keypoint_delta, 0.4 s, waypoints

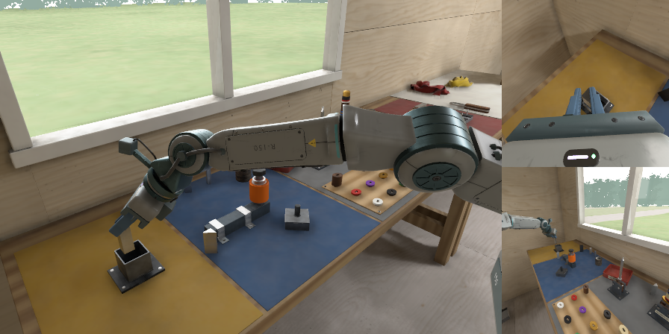R -256 388 512, -72 70 4, 6 1 100, 15. Base. Camera 1381, -1 46 89, 100 2 0

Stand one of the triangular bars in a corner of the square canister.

R497529501501500513499500482 B500500500
